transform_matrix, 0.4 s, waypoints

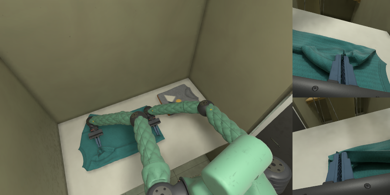R 638 95 46, -91 -17 -38, -18 98 0, 4. L 638 581 67, -91 -17 -38, -18 98 1, 4. Base. Camera 3 315 1404, 60 -12 -79, -23 -97 -2
right matrix: -0.370 -0.182 -0.911 0.638 -0.067 0.983 -0.169 0.095 0.927 -0.002 -0.376 0.046; gripper: 0.004
left matrix: -0.369 -0.181 -0.911 0.638 -0.073 0.983 -0.166 0.581 0.926 0.005 -0.377 0.067; gripper: 0.004
base: 0.000 0.000 0.000

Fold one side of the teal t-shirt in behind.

right matrix: -0.372 -0.182 -0.910 0.647 -0.066 0.983 -0.170 0.098 0.926 -0.003 -0.378 0.037; gripper: 0.000
left matrix: -0.371 -0.181 -0.911 0.655 -0.071 0.983 -0.167 0.583 0.926 0.003 -0.377 0.042; gripper: 0.000
